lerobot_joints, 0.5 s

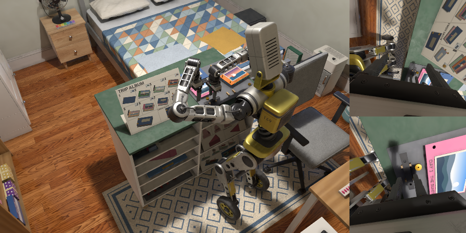R joints 83 18 -93 100 -98 86 5, 391 -10 889, 0 0 -100, 98 -22 0, 30. L joints 121 60 -93 120 115 -102 -38, 340 229 1102, 0 0 -100, 98 -19 0, 102. Torso joints 403. Base. Camera -495 1079 2245, 51 -43 -75, -67 -74 -3
{"right_j1.pos": 82.6, "right_j2.pos": 17.5, "right_j3.pos": -92.8, "right_j4.pos": 100.1, "right_j5.pos": -97.7, "right_j6.pos": 86.3, "right_j7.pos": 5.5, "right_grip.pos": 27, "left_j1.pos": 120.6, "left_j2.pos": 59.5, "left_j3.pos": -93.0, "left_j4.pos": 119.8, "left_j5.pos": 115.4, "left_j6.pos": -102.4, "left_j7.pos": -38.3, "left_grip.pos": 93, "t1.pos": 403.2, "forward.pos": 0.0, "left.pos": 0.0, "turn_left.pos": 0.0}

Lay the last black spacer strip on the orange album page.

{"right_j1.pos": 81.3, "right_j2.pos": 17.6, "right_j3.pos": -93.8, "right_j4.pos": 100.1, "right_j5.pos": -99.4, "right_j6.pos": 84.9, "right_j7.pos": 5.6, "right_grip.pos": 27, "left_j1.pos": 120.6, "left_j2.pos": 59.6, "left_j3.pos": -93.0, "left_j4.pos": 119.8, "left_j5.pos": 115.4, "left_j6.pos": -102.4, "left_j7.pos": -38.3, "left_grip.pos": 93, "t1.pos": 403.1, "forward.pos": 0.0, "left.pos": 0.0, "turn_left.pos": 0.0}
